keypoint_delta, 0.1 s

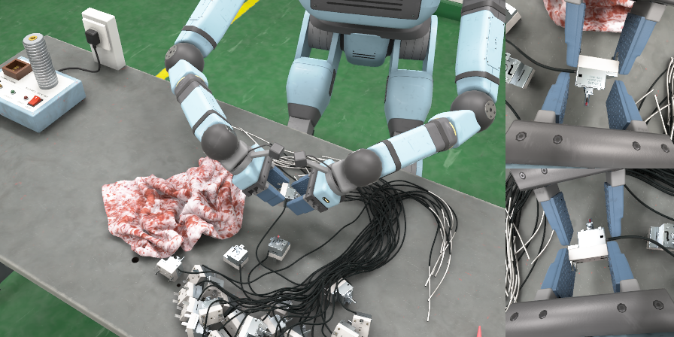R 17 957 895, 69 71 -15, -22 1 -97, 42. L 62 967 881, -73 67 17, 23 0 97, 48. Camera 1041, -3 70 71, 100 4 0

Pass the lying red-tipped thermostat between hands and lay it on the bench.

R500501501498500489502500508 L510491498500500501500500501
